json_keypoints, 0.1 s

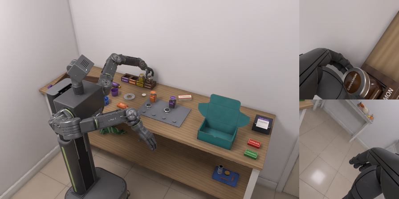R 575 -65 311, 0 0 -100, 100 0 0, 81, tips 13 -10 103, 18 89 104, 3 90 105, -11 90 102, -24 88 86. L 63 839 107, -1 0 -100, -31 -95 0, 52, tips 13 -6 105, 20 -71 105, 5 -70 106, -8 -33 54, -18 -32 49. Base. Camera 1110 -931 1348, -41 69 -59, 87 50 -2
{"right": {"points": [575.6, -65.0, 431.4, 525.1, -65.3, 311.4, 625.7, -65.3, 311.3], "thumb": [12.6, -10.4, 103.3], "index": [17.7, 89.0, 104.3], "middle": [3.3, 89.6, 105.3], "ring": [-10.5, 89.9, 102.2], "little": [-23.7, 87.8, 85.8]}, "left": {"points": [64.1, 838.6, 227.2, 52.0, 804.5, 107.3, 74.3, 872.6, 107.1], "thumb": [13.0, -6.3, 104.7], "index": [20.1, -70.8, 105.4], "middle": [5.5, -70.2, 105.6], "ring": [-8.2, -33.0, 54.2], "little": [-17.9, -32.4, 48.7]}, "base": [0.0, 0.0, 0.000]}

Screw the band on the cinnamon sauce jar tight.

{"right": {"points": [575.8, -64.7, 431.4, 525.3, -65.0, 311.4, 625.9, -65.0, 311.3]}, "left": {"points": [63.5, 837.5, 225.4, 56.9, 811.3, 105.3, 69.1, 864.7, 105.5], "thumb": [13.0, -10.3, 104.7], "index": [20.2, -65.8, 105.4], "middle": [5.5, -70.2, 104.6], "ring": [-8.5, -33.3, 56.0], "little": [-17.9, -32.3, 50.1]}}
